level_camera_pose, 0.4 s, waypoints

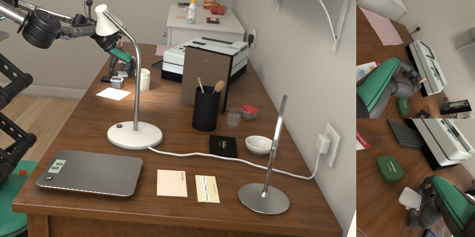R -185 531 1582, 0 100 1, 97 0 23, 24, tips 16 20 107, 17 73 108, 6 44 65, -9 41 58, -21 40 53. L -213 387 1768, 70 3 -72, -70 -19 -69, 0, tips 15 -42 124, 23 -53 125, 7 -54 124, -11 -43 56, -22 -42 51. Base. Camera 529, 4 41 91, 100 -9 0
R454633646500600501597500523024t500500500i500500500m500500500r500500500l500500500 L447597692570503428430481431000t500500500i500500500m500500500r500500500l500500500 B500500500

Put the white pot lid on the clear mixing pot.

R454628646500600501597500523009t500503499i501496499m500501499r499501499 Lt502484493i498508497m499508496
